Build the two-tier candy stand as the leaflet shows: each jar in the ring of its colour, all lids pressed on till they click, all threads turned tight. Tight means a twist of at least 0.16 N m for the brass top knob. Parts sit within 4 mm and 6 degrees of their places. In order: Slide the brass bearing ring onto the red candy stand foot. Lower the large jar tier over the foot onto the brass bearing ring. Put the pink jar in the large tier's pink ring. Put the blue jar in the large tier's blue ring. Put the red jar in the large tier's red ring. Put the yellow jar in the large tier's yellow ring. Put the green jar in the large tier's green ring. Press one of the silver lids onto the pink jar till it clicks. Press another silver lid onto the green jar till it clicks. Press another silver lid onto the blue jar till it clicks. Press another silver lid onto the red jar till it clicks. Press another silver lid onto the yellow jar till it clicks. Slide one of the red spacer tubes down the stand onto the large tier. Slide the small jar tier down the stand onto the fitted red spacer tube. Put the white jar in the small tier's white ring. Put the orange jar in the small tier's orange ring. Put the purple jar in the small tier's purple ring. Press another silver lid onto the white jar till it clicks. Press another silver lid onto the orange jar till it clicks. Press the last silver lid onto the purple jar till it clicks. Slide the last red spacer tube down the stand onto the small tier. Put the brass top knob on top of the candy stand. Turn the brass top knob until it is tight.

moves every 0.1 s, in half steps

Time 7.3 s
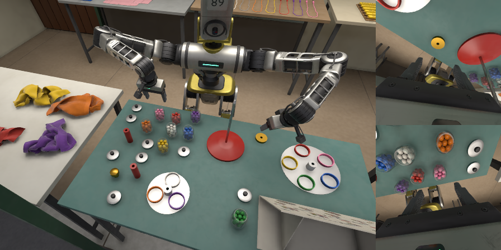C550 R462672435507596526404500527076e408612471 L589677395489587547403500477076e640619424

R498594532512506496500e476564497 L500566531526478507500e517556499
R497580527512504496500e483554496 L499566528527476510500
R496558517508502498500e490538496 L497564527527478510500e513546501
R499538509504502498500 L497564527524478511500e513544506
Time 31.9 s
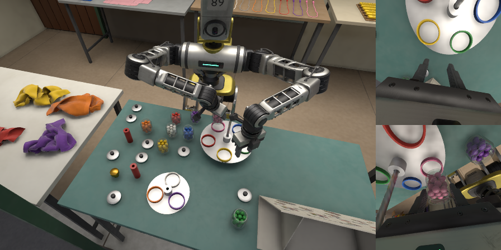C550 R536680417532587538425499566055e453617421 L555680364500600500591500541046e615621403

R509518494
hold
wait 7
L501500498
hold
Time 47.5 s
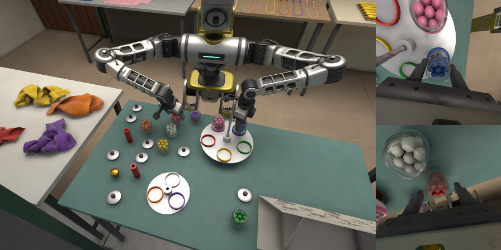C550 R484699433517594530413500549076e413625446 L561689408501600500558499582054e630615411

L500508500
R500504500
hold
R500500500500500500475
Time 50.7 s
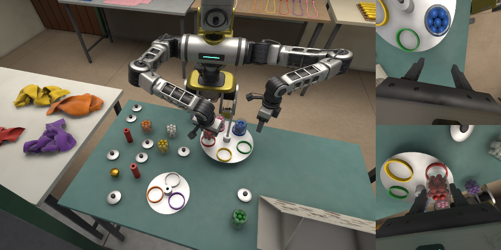C550 R523682394517594530413500549055e454620416 L582680400501600500558500582067e647619429

hold
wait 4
R500510500
R500520500
R499524502e504504498
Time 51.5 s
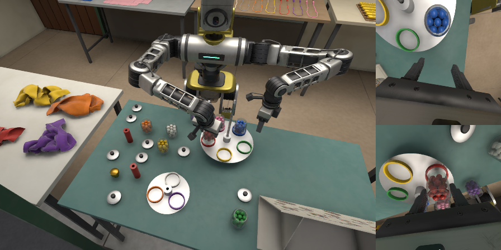C550 R523685394517594530413500549055e454622416 L582680400501600500558500582067e647619429

R499522502
R500520500
R500518500
hold
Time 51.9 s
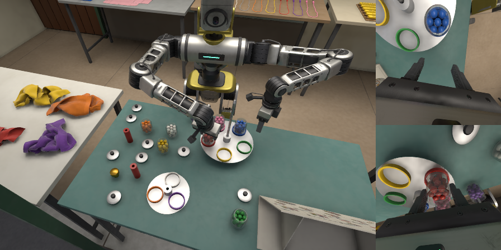C550 R523689394517594530413500549055e455623416 L582680400501600500558500582067e647619429

R500502500
hold
hold
R500502500500500500513
hold
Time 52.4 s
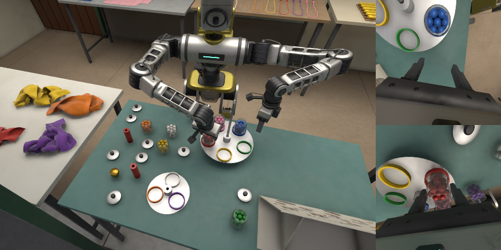C550 R523689394517594530413500549068e455623416 L582680400501600500558500582067e647619429

hold
hold
R498492499 L494500491498504499509
R497476493 L483502478497508498500
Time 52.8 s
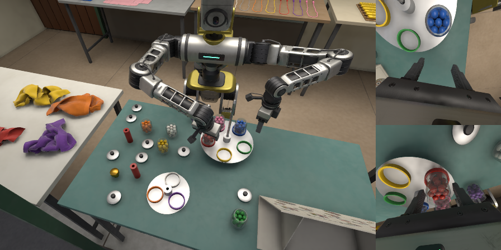C550 R523688394517594530413500549068e455623416 L581680398501600499559500580067e646619429

R494456487 L470504457494512494500
R489436484 L455504433492518490500
R476440482496502502500 L445506415490524489500
R453462484492506505500 L440506408489526491500e419476430
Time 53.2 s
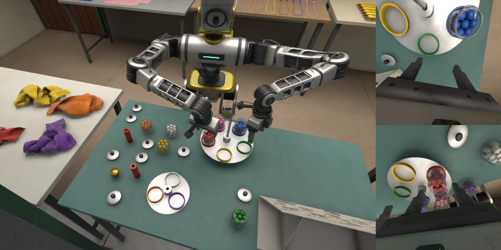C550 R519677390516595528414500550068e453618417 L571681384508599493570500571076e635614416

R428488490488508507500 L441506406488528490500
R407508493486510510500 L444506402486528489500
R399520495484512511500 L447506400485526490500
R396524496484512511500e427490544 L452506396485526490500
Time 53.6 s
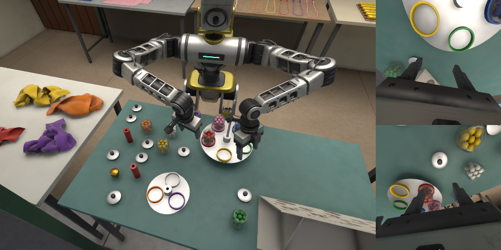C550 R499679389512598516418500557068e439614424 L559682363512597481583500556076e617612404

R398528497485512512508e433492545 L457504392484528492500
R398530497485512512500e438498546 L463504391485528493500
R404530498485510512500 L471506389485528493500
R416528498488508511500 L478506386483528494500
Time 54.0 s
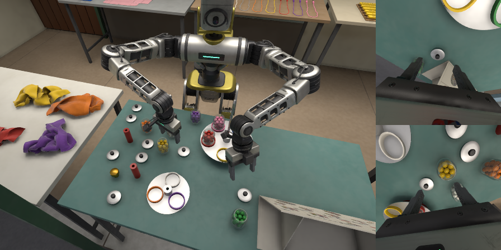C550 R478685389504600504423500564076e426614434 L551684340513594469593500537076e603615397

R437526498490508508500 L481506384482526495500
R461524499493506507500 L486506384482526495500
R479516499 L487508390483526496500
R493508500499500502500 L491510399485524498500
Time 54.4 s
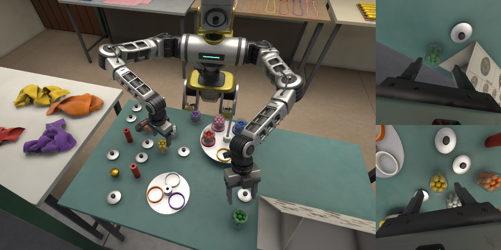C550 R470689388500600500425500566076e421616438 L547685316508590456598500519076e590622394

L493512422488518497500
L496514450489512498500
L499510471493508500500
hold
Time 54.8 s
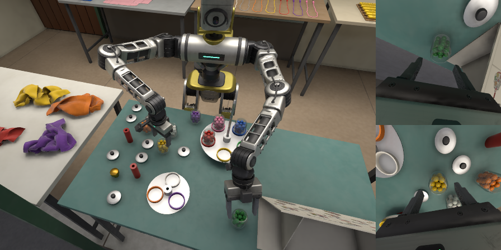C550 R470689388500600500425500566076e421616438 L546688306505587451599500511076e582629393

hold
L503500499
hold
hold
L500500500
